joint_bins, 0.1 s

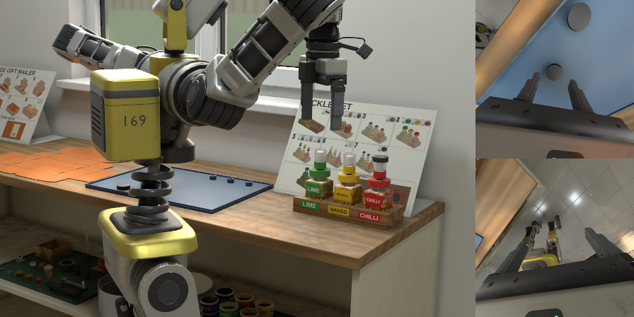R joints -18 130 47 131 -47 81 -119, 279 -197 1180, 0 0 -100, 0 -100 0, 110. L joints 66 123 -101 119 -94 56 -25, 151 519 918, 0 0 -100, 35 94 0, 55. Torso joints 476. Base. Camera -405 -1454 1427, 37 90 -23, 93 -37 1

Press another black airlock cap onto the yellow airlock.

128 128 128 128 128 128 128 255 128 125 125 127 126 125 128 127 128 128 128 128
